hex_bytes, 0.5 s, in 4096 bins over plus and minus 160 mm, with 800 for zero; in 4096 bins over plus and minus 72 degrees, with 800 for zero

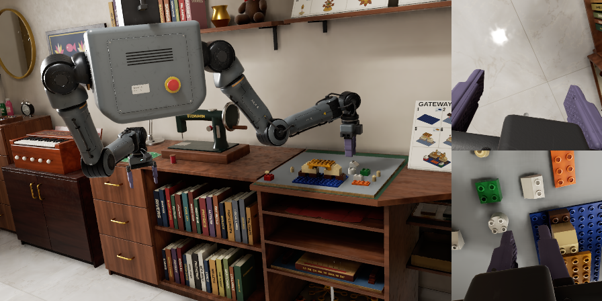R 454 490 1712, 0 100 0, -55 0 -84, 28. L -407 568 1809, 0 100 0, 93 0 36, 94. Base. Camera 1367, -2 25 97, 100 9 0

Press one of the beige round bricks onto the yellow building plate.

C4B61F99F800800800B50800800800800800800000800800800
